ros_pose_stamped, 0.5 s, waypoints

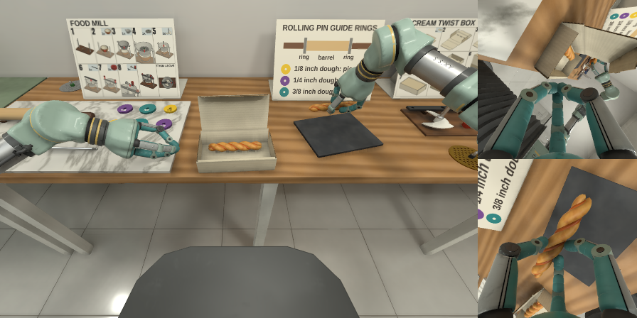R 699 -319 102, 41 5 -91, -90 -12 -41, 28, tips 0 -25 147, 16 12 144, -16 12 144. L 508 173 98, 23 -83 -51, 90 -2 44, 0, tips 0 7 146, 5 -2 147, -5 -2 147. Base. Head 0 46. Camera 124 0 465, 68 0 -73, 0 -100 0
right_pose: {position: {x: 0.6994, y: -0.3194, z: 0.1020}, orientation: {x: -0.736, y: 0.643, z: -0.142, w: 0.157}}
right_gripper: {position: 0.0279}
right_thumb: {thumb_x: 0.0000, thumb_y: -0.0253, thumb_z: 0.1468}
right_index: {index_x: 0.0157, index_y: 0.0124, index_z: 0.1440}
right_middle: {middle_x: -0.0165, middle_y: 0.0124, middle_z: 0.1444}
left_pose: {position: {x: 0.5084, y: 0.1726, z: 0.0979}, orientation: {x: 0.689, y: 0.528, z: -0.186, w: 0.459}}
left_gripper: {position: 0.0000}
left_thumb: {thumb_x: 0.0000, thumb_y: 0.0066, thumb_z: 0.1462}
left_index: {index_x: 0.0052, index_y: -0.0022, index_z: 0.1468}
left_middle: {middle_x: -0.0049, middle_y: -0.0023, middle_z: 0.1469}
base: {forward: 0.0000, left: 0.0000, turn_left: 0.000}
head: {pan: -0.001, tilt: 0.800}

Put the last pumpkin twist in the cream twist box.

right_pose: {position: {x: 0.5786, y: -0.1345, z: 0.1091}, orientation: {x: -0.724, y: 0.654, z: -0.148, w: 0.159}}
right_gripper: {position: 0.0134}
right_thumb: {thumb_x: 0.0000, thumb_y: -0.0150, thumb_z: 0.1427}
right_index: {index_x: 0.0109, index_y: 0.0057, index_z: 0.1409}
right_middle: {middle_x: -0.0120, middle_y: 0.0068, middle_z: 0.1417}
left_pose: {position: {x: 0.5090, y: 0.1731, z: 0.0973}, orientation: {x: 0.689, y: 0.528, z: -0.187, w: 0.459}}
left_gripper: {position: 0.0366}
left_thumb: {thumb_x: 0.0000, thumb_y: -0.0174, thumb_z: 0.1298}
left_index: {index_x: -0.0266, index_y: 0.0156, index_z: 0.1184}
left_middle: {middle_x: 0.0265, middle_y: 0.0157, middle_z: 0.1186}
base: {forward: 0.0000, left: 0.0001, turn_left: 0.000}
head: {pan: -0.002, tilt: 0.799}
